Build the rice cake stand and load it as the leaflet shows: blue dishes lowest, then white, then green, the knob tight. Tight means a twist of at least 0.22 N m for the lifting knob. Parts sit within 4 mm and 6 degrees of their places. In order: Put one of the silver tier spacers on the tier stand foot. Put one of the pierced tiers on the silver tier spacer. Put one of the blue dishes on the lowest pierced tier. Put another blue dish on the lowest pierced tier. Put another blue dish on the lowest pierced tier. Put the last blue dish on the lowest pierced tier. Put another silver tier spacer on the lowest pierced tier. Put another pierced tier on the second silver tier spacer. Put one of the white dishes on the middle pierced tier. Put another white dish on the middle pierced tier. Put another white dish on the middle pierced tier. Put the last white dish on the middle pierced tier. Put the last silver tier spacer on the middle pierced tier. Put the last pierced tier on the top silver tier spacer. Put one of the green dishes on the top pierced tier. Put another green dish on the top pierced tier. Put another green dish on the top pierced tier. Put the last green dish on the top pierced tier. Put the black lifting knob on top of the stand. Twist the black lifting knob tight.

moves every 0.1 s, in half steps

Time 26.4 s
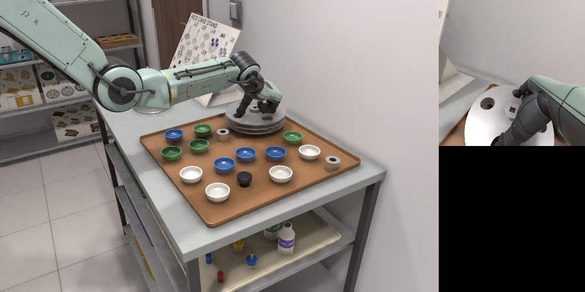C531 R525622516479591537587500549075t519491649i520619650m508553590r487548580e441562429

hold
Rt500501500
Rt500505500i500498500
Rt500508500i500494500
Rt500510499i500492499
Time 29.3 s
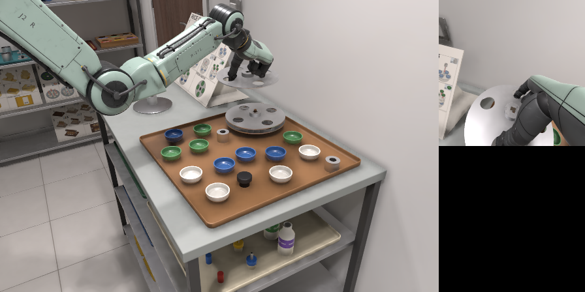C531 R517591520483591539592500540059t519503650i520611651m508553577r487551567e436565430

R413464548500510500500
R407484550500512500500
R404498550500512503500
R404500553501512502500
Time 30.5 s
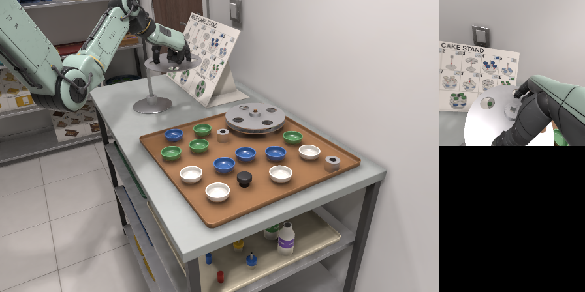C531 R455590553496591542599500512060t519503650i519610651m508554576r486551567e406569443

R408504549500510503500
R412504547500508503500
R424510539500506500500
R439512532500504500500
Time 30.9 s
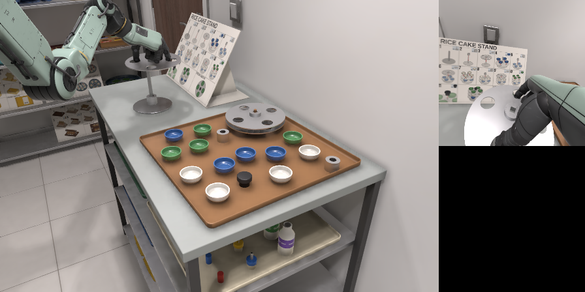C531 R437592563498591542600500505060t520503650i519610651m508554576r486552567e398566451

R460514520500504500500
R478512511
R493508504
hold
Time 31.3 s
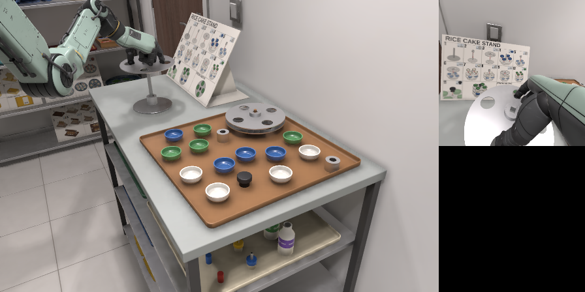C531 R433595566499591542600500504060t520503650i519610651m508554576r486552567e396565453

hold
Rt500531499
hold
hold
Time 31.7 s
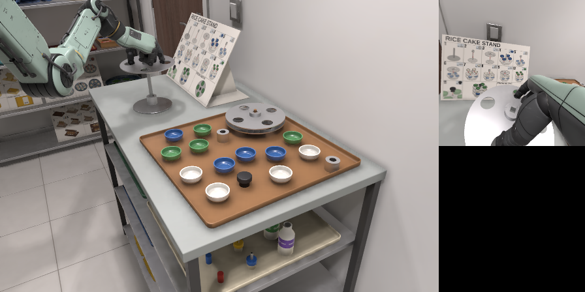C531 R433594565498591542600500504060t519503650i519610651m508554576r486552567e396565453

hold
R500500497
R500504497496500498500
R499508498495498497500
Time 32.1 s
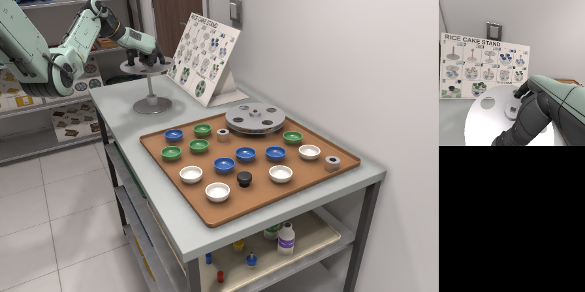C531 R433595565499591541600499504060t519503650i519611651m508554576r486552567e396564453

R499508498496498498500
R500510497
R500510497
R499510498
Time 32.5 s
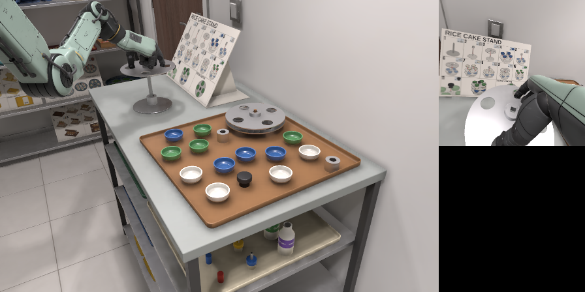C531 R433598565499592539600499505060t519503650i519610651m508554576r486552567e396565453

R500508500
R500508500
R500510500
R500510500
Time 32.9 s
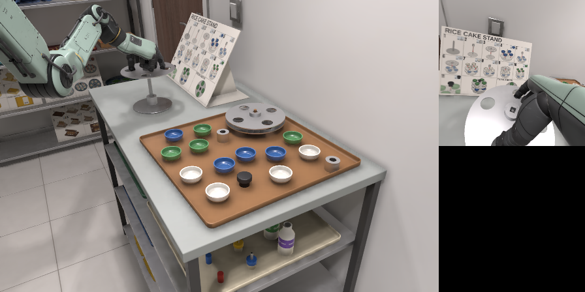C531 R432600565499592539600499505060t519503650i519610651m508554576r486552567e395565453

R500506497
hold
R502498499
hold
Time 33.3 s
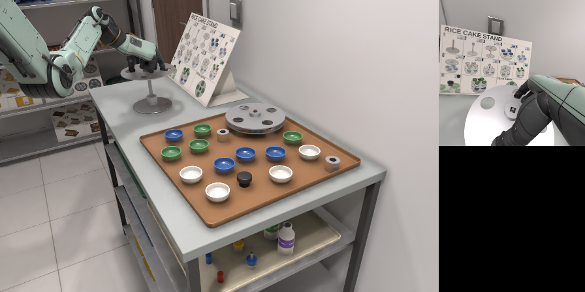C531 R432601565499592539600499505060t519503650i519610651m508554576r486552567e395565452

R502498499
R502508499
R502524499
R502540499
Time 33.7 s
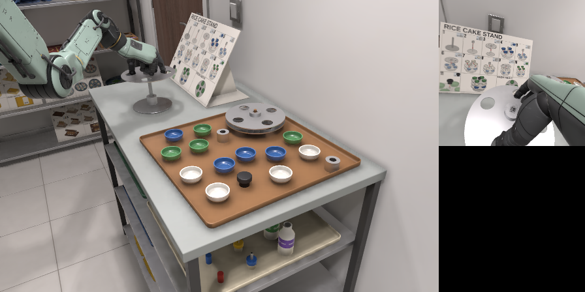C531 R432605565499592539600499505060t519503650i519610651m508554576r486552567e395565452

R502554499
R502560499
R502560499
R502554499
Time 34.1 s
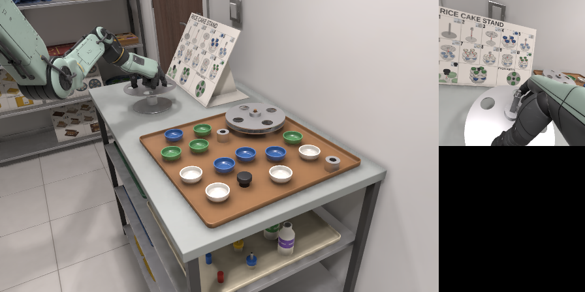C531 R432616565499592539600499505060t519503650i519610651m508554576r486552567e395566451

R503546497
R503534497
R502524499
R502512499t499531499i503472501
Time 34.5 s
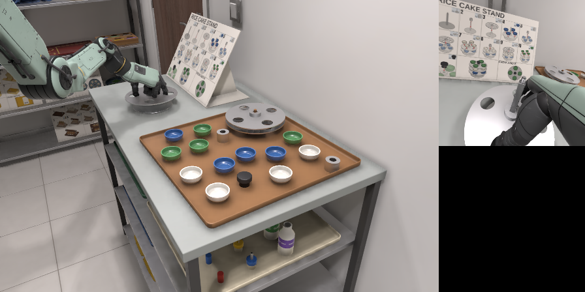C531 R432625565499592539600499505060t520503650i519610651m508554576r486552567e395565452

hold
hold
hold
R504502499t501522500i501480501
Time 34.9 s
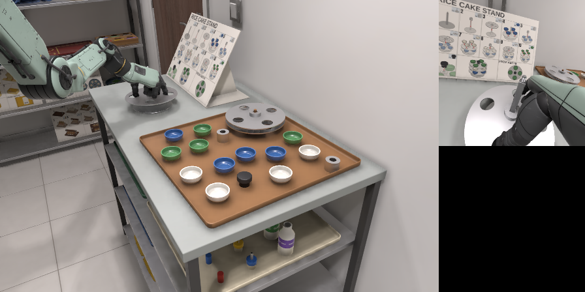C531 R432625565499592539600499505060t518503649i520610652m508554576r486552567e395565452

Rt500506501i500494501
Rt501500500i500501500
Rt500500501
R500498500t500501500i500501500
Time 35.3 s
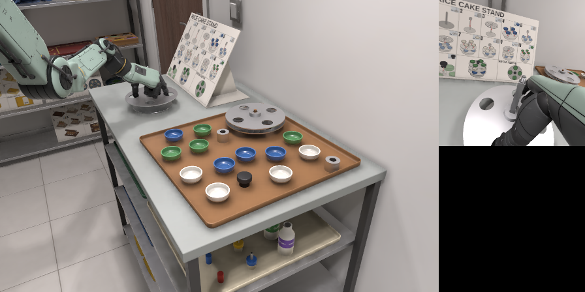C531 R433625565499592539600499505065t519499649i520612652m508554576r486552567e395565452

Rt500501500i500501500
R500498500t499500500i500503500
R500496500
R500488500i500501500
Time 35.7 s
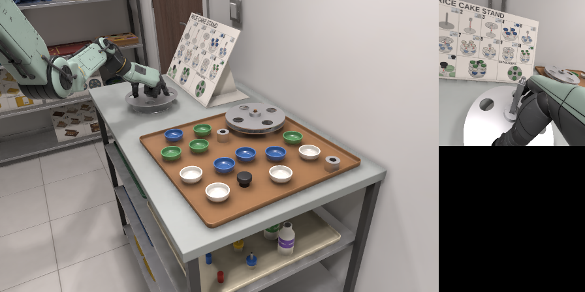C531 R433624565499592539600499505068t518498649i520615651m508554576r486552567e395565452

R500480500t500501501i500498501
R500474500t500502501
R500474500i500498500
R500476500t501497499i500502499m500499504r500499503
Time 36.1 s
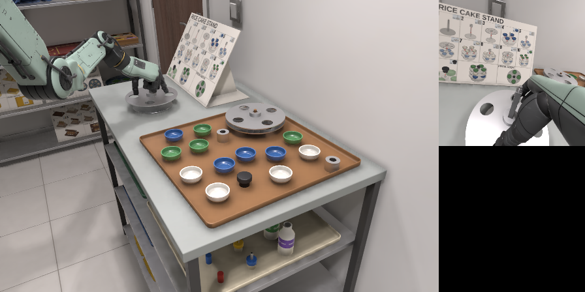C531 R433619565499592539600499505063t518499650i521610652m508554576r486552567e395566451

R500482500t501495499i499506498m500498508r500497507
Rt501494499i499509498m500498509r500497508
Ri499509498m500499508r500498508
R502500499i500507498m500500506r500499506
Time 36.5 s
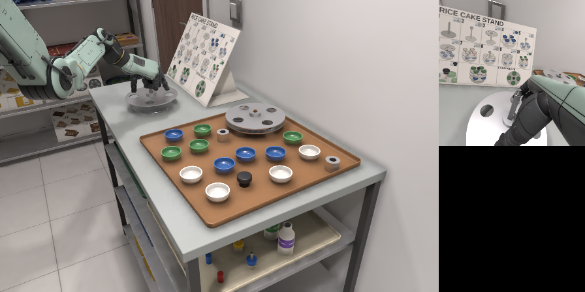C531 R433617565499592539600499505072t519493649i520617651m508552586r487548577e395566451

Rr500500504
Ri500502499m500501502
hold
Rm500500501
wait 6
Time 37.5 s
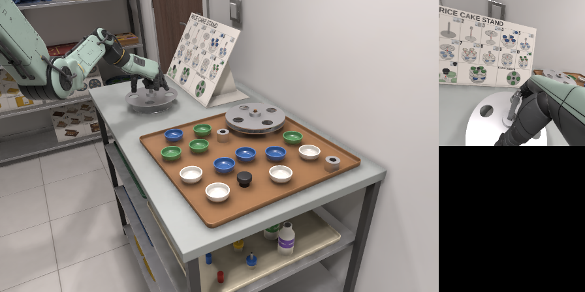C531 R433617565499592539600499505071t519493649i520614651m508552590r487549579e395566451

R504492486499496498500t500502500i499504499
R510484471496492498500t500506500i499500499
R521484449494488499500t501509500i500497499
R530488429493482498500t500509500i500493499
